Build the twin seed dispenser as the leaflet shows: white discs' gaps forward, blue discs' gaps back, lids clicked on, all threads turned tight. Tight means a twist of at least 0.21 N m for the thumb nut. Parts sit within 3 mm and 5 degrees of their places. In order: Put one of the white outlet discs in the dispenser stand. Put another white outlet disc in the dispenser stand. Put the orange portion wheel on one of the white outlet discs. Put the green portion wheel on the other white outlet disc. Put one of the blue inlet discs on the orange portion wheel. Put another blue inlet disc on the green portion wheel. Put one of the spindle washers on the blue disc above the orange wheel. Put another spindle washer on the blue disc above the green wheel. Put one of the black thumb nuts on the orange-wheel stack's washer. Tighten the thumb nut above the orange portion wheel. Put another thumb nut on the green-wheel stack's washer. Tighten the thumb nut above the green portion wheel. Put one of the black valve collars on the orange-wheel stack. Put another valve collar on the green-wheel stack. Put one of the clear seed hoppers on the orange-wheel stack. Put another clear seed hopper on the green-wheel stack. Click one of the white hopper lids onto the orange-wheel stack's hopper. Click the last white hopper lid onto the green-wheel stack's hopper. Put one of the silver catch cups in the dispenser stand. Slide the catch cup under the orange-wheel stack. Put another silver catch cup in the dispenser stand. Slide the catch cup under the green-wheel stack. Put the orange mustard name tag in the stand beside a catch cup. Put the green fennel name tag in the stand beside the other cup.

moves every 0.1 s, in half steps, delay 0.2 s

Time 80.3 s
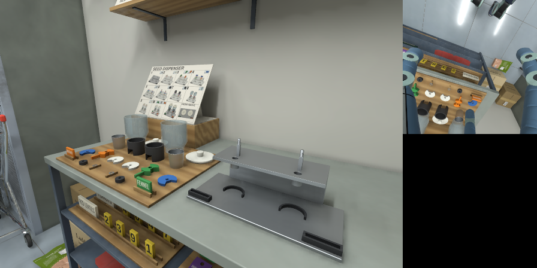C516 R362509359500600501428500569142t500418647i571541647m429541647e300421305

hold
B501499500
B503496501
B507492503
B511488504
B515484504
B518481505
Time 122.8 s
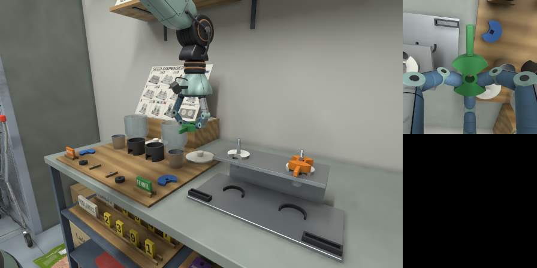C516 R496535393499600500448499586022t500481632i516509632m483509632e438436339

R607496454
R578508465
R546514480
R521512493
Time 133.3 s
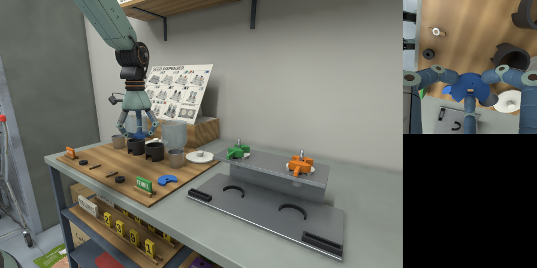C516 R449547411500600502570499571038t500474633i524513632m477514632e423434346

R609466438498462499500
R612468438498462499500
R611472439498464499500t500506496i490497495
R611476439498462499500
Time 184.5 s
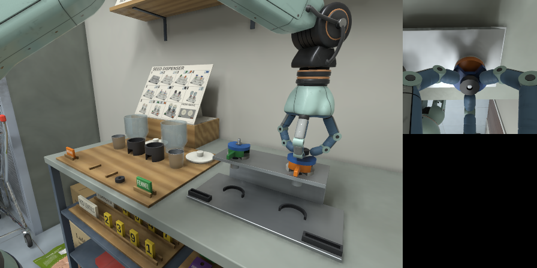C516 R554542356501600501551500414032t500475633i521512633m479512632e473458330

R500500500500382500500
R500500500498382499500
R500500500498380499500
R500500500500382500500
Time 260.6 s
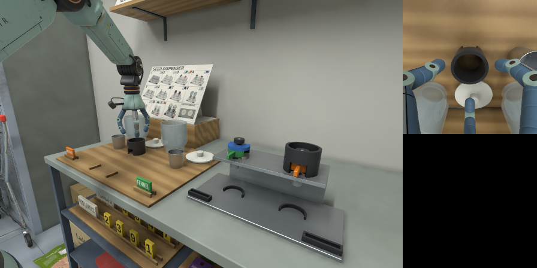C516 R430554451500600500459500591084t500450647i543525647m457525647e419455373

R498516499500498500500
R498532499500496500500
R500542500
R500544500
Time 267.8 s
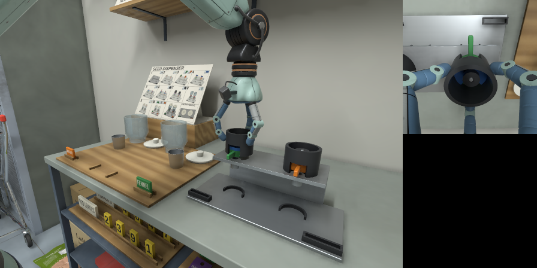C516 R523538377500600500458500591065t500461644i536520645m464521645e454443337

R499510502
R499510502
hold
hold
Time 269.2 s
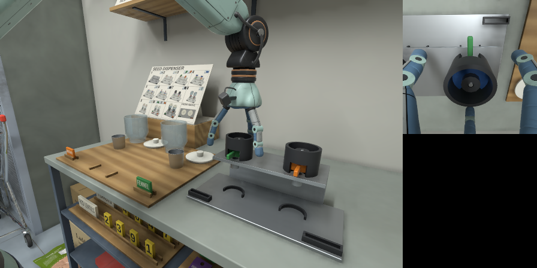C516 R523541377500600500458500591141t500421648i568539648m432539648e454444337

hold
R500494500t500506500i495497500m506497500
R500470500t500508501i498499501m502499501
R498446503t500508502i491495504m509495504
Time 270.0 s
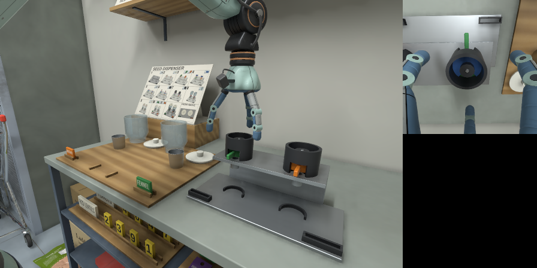C516 R521530379500600500460500591130t500426648i563536649m437536649e452442336

R424504598501514498500t500503500m500500499
R424508598503514500500t500505501i493496501m507496501
R424510600504516498500t500512502i484491502m517490502
R425510599504516498500t500501499i501501500m499501500
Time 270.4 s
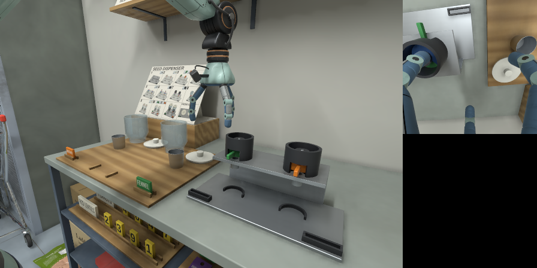C516 R507529398501600501469500595125t500429647i561535646m439535647e445440341

R425508599503516500500t500497499
R424508600503516500500
R423510602503514500500
R422508599506514499500
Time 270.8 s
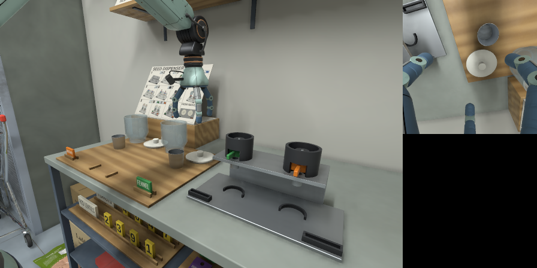C516 R490531419503600502481498598120t500431647i558534647m442534647e440442350

R425508596506516499500
R422510599504516498500
R423510602503516500500
R425510599504514501500
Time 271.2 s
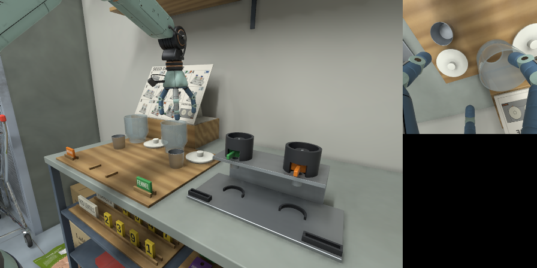C516 R473532441504600504492496600123t500430647i560535647m440535647e435448361

R425510599506514499500
R429508594504514498500
R441506576503512500500
R461506550503508500500
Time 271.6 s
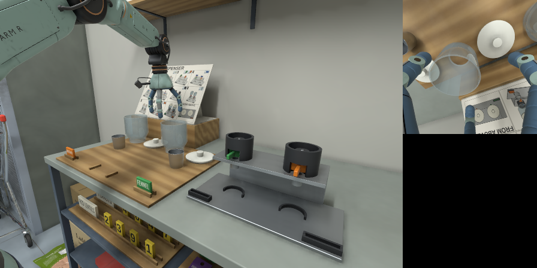C516 R457534462505600506503494600124t500430647i560535647m440535647e430461375

R483502525
hold
R500500500502500501500
hold
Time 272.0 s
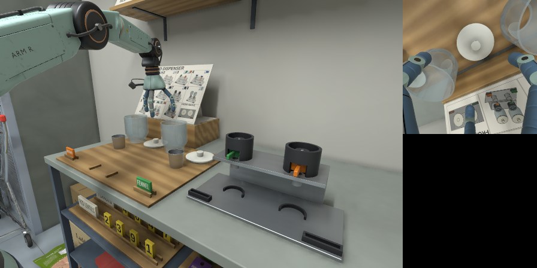C516 R449535472506600506508493599124t500430647i560535647m440535647e426473383

hold
hold
B500504500
B500510500
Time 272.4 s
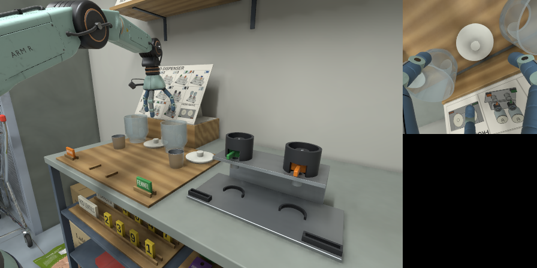C516 R449535472505600507508493599124t500430647i560535647m440535647e426472383

B500517500
B500523500
B500528500
B500531500
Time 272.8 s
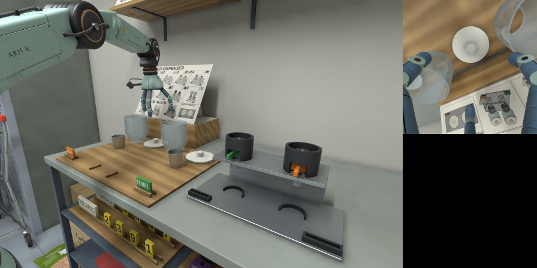C516 R445535474505600507508493599124t500430647i560535647m440535647e423472385

B500534499
B500534499
B500534500
B500532500
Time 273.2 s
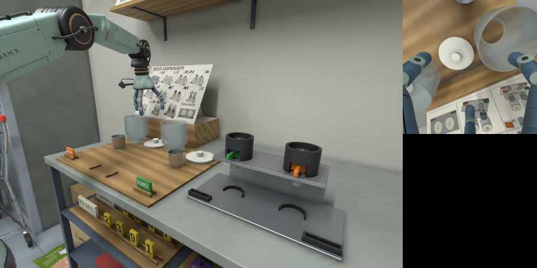C516 R434535482505600507509493599124t500430647i560535647m440535647e412472393

B500529500
B500525500
B500520500
B500513500
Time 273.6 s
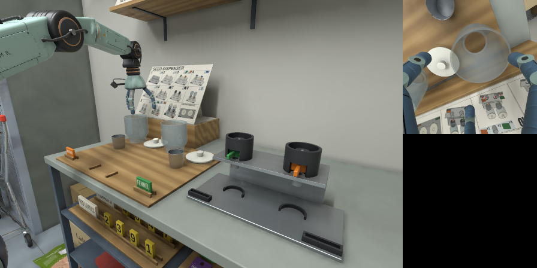C516 R423535490505600507509493599124t500430647i560535647m440535647e400472401

B500506500
hold
hold
hold
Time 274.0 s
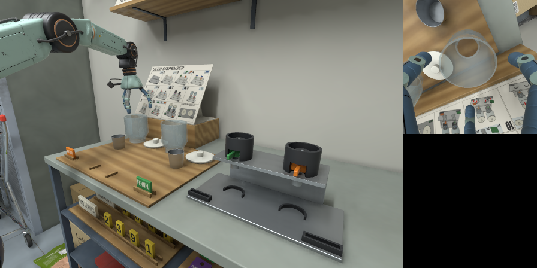C516 R419535493505600507509493599124t500430647i560535647m440535647e395472404

hold
R499504502
R496518499
R494534498
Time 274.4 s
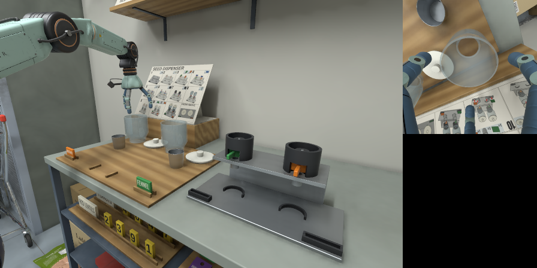C516 R419535493505600507509493599124t500430647i560535647m440535647e395472404

R496544499
R497552500
R500552500
R500544500
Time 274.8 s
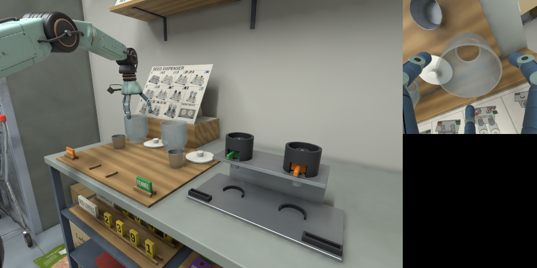C516 R418543492505600507509493599124t500430647i560535647m440535647e395472404

R500526500
R500510500
R500502500500498500500
hold
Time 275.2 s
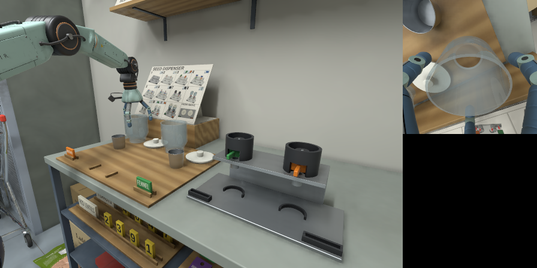C516 R418551493505600507509493599124t500430647i560535647m440535647e395474405

hold
Rt500506500i496497500m504498500
hold
Ri496497500m504497500
Ri495498500m504497500
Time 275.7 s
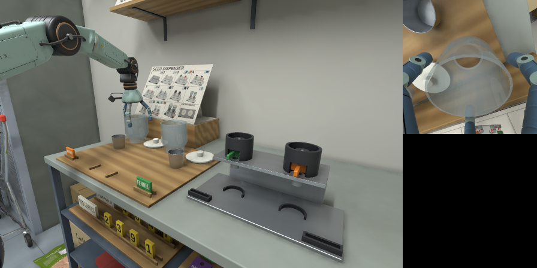C516 R418551493505600507508493599119t500433647i558534647m442534647e395474405

Rt500501500i495498500m504497500
Rt500501500i495498500m504498500
Rt500503500i495497500m504498500
Rt500503500i499499500m500501500
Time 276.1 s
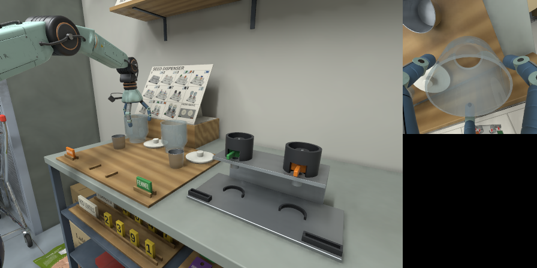C516 R418551493505600507508493599109t500436647i553531646m446531647e395474405

Rt500504500m499500500
Rt500503500i494497500m506496500
Rt500509500i485491500m516491500
Rt500515500i477487499m523487499
Rt500517500i477487498m523487499
hold
R501494498m522489499
R502470497
R507442491
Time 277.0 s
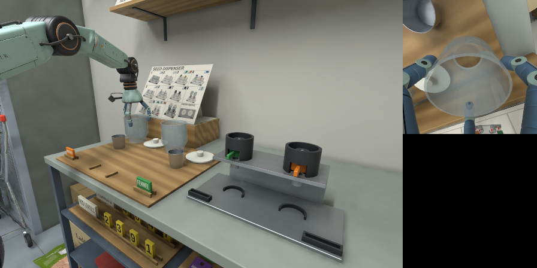C516 R418551493505600507508493599103t500439647i551529646m448529647e395474405

R524418473
R541408454
R555410439
R564420428
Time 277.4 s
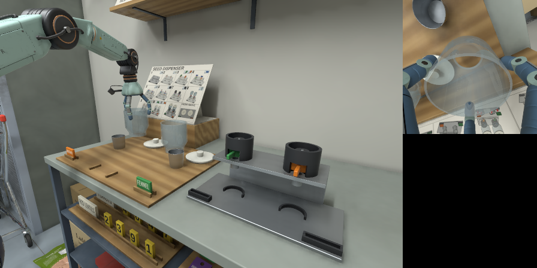C516 R420540490505600507508493599103t500439647i551529646m448529647e396469402

R569428425
R569434425
R569438422
R571442419
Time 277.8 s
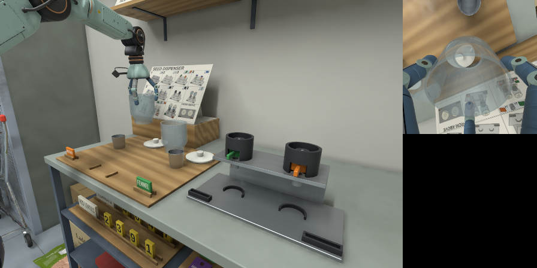C516 R434522475505600507508492599103t500439647i551529646m448529647e400454390

R575448417
R576456415500502500500
R579464412
R579472412
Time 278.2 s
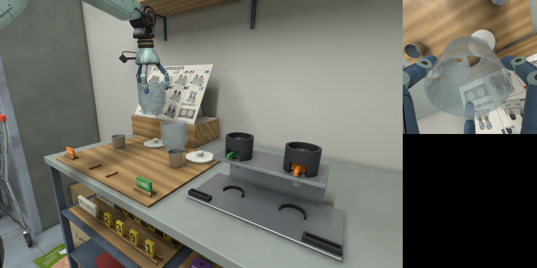C516 R449510458505600507508492599103t500439647i551529646m448529647e404445378

R580480410
R580488410
R580494410
R580496410
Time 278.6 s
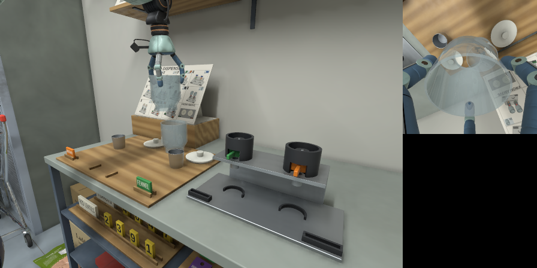C516 R467504438505600508508492599103t500439647i551529646m448529647e408440367

R583498407
R584500406
R583500407
R580500410
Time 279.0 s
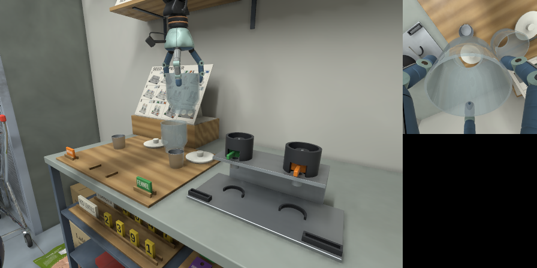C516 R485503419505600508508492599103t500439647i551529646m448529647e414439360

R580500410
R581500409
R583500407
R579500412
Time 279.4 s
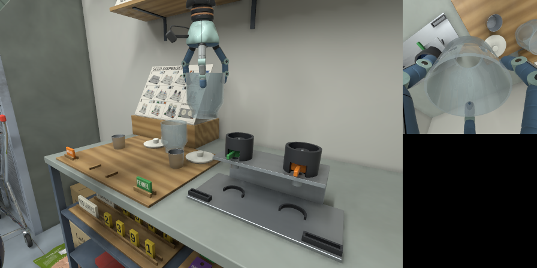C516 R502503399505600508508492599103t500439647i551529646m448529647e422441354

R561500431500500497500
R543500452
R521498476
hold
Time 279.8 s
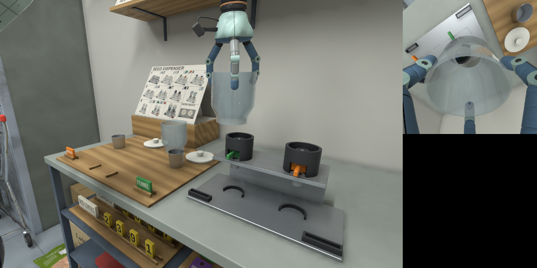C516 R519503381506600508508492599103t500439647i551529646m448529647e434448348

hold
hold
hold
B500499500
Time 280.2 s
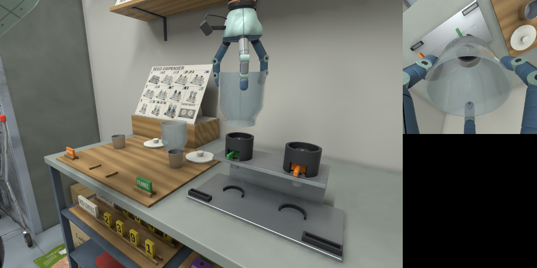C516 R522503377506600508508492599103t500439647i551529646m448529647e436449347

B500496500
B500491500
B500485500
B500478500
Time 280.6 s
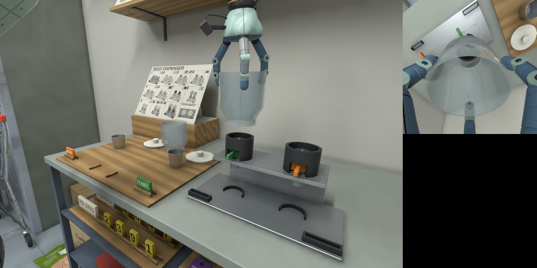C516 R522503377507600507508492599103t500439647i551529646m448529647e436449347

B499473500
B499470500
B499467500
B500465500
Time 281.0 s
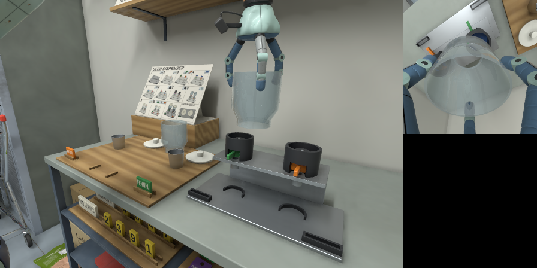C516 R531503371506600507508492599103t500439647i551529646m448529647e443449342

B500465500
B500467500
B499470500
B499473500
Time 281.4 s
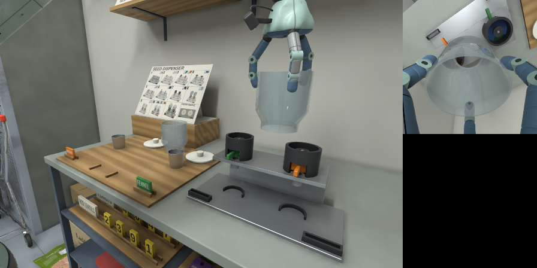C516 R543503363506600508508492599103t500439647i551529646m448529647e455449333

B500478500
B500484500
B500491500
hold
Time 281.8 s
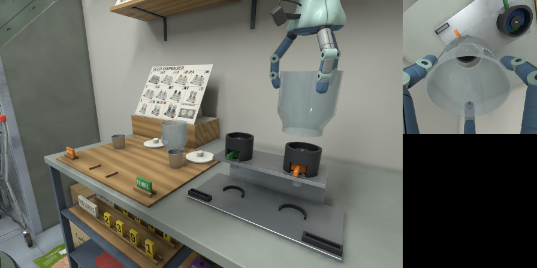C516 R552503356506600508508492599103t500439647i551529646m448529647e465449327

hold
hold
hold
hold
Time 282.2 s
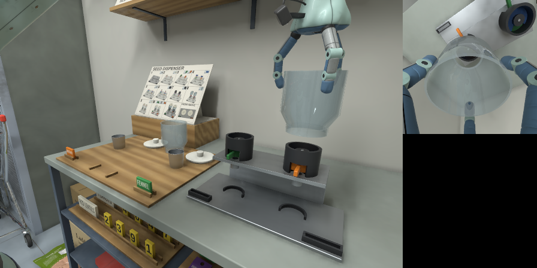C516 R553503356506600507508492599103t500439647i551529646m448529647e467449325

hold
hold
R502518501
R503534500
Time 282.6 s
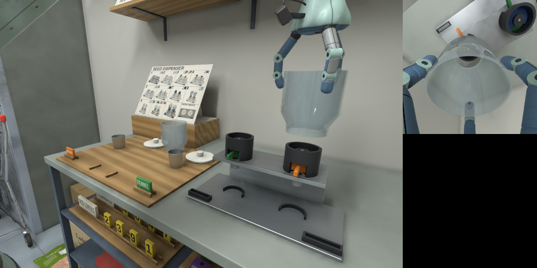C516 R553503356506600507508492599103t500439647i551529646m448529647e467449325

R503526500
R500508500i477488498m523490499
hold
hold
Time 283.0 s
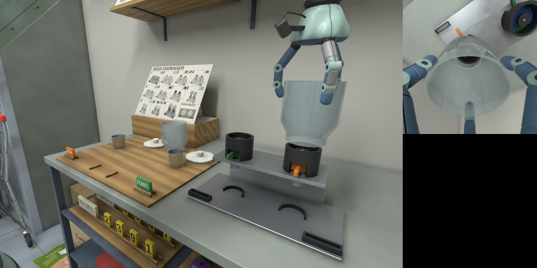C516 R554508356506600507508492599103t500439647i551529646m448529647e467449325

hold
R500502500
R499506502
R499508504
R500510503497500500500
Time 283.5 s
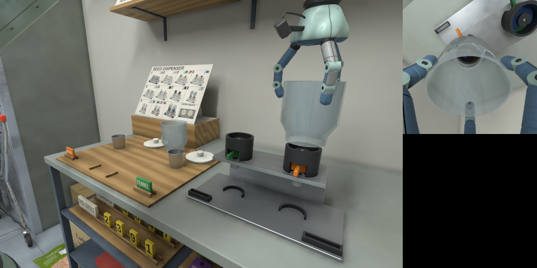C516 R554508356506600507508492599103t500439647i551529646m449530647e467449325

R502510501
R500510500
R498510499
R500508500
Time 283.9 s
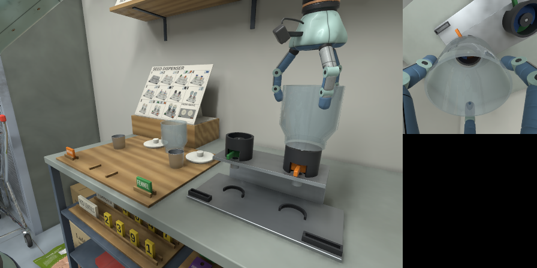C516 R554510356506600506508493599103t500439647i551529646m449530647e467450326

R500508500
R500510500
R500510500
R499508502
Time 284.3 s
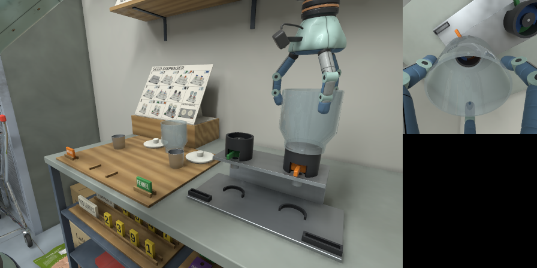C516 R554513356506600506508493599103t500439647i551529646m449530647e467450326

R500504500i477489498m522488499
hold
R500500500
hold
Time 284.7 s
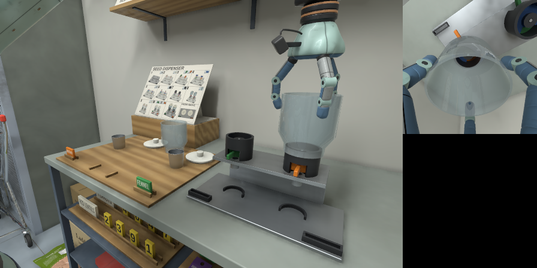C516 R554514356506600506508493599103t500439647i550529646m448530647e467450326

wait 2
Rt500509500i487493500m513494500
Rt500501500i499499500m501499500
Rt500498500i502501500m498501500
Rt500496500i503502500m497502500
Rt500492500i508505500m493504500
Rt500492500i509505500m492505500
Rt500495500i506503500m495503500
Rt500499500
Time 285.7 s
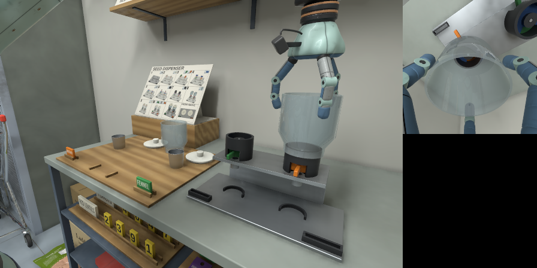C516 R554514356506600506508493599113t500434647i555532647m444532647e467450326

hold
hold
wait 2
R500486500
R500456500
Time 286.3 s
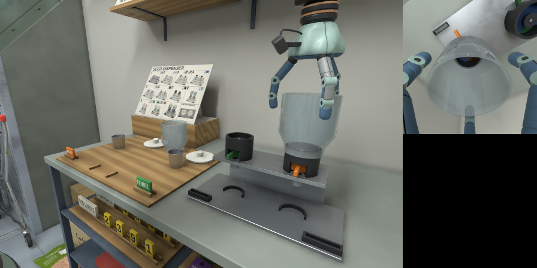C516 R554514356506600506508493599124t500430647i560535647m439535647e467450326

R499428502
R494410505
R482418519
R463450544
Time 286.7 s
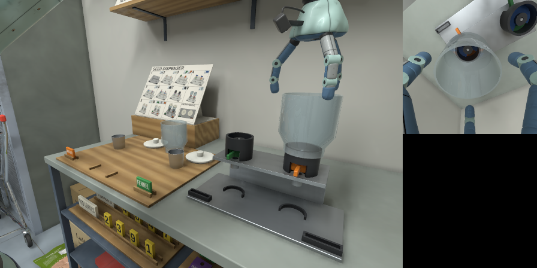C516 R553503357506600506508493599124t500430647i560535647m439535647e467450326

R446484569499500502500
R430514587
R422534594499500502500
R422540594498500503500
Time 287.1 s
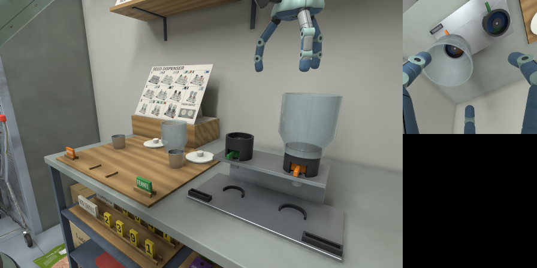C516 R544495368506600506508494599124t500430647i560535647m439535647e463448329

R423540595
R425540593499500502500
R422542594
R421542595499500502500
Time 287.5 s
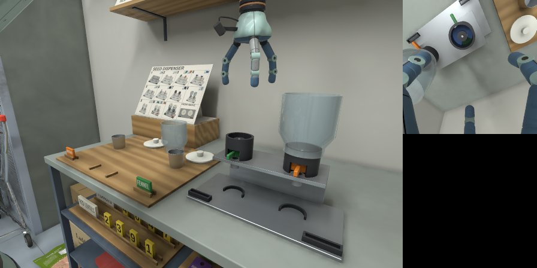C516 R527503388505600504508496600124t500430647i560535647m439535647e453443336

R423540595499500504500
R423542595
R425542593499500502500
R422542594499500502500
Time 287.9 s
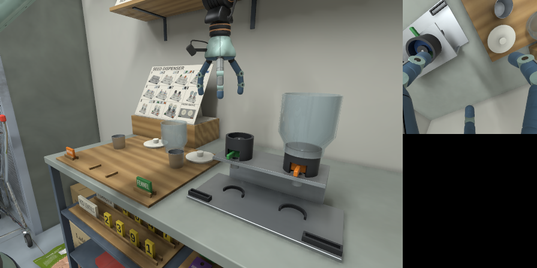C516 R510512408503600503509497600124t500430647i560535647m439535647e447443345

R425540593
R423542595500500503500
R423542592
R422542594499500502500
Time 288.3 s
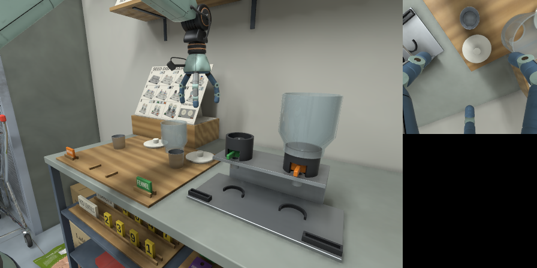C516 R493521429502600502509498600124t500430647i560535647m439535647e443449355

R423540592499500502500
R428540589500500503500
R441538573
R466532544
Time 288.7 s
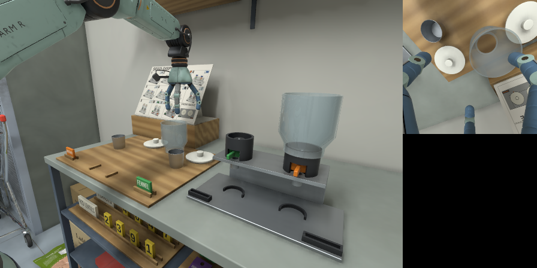C516 R476530449501600500509500600124t500430647i560535647m439535647e439460369

R485524519
R496510505
hold
R500500500
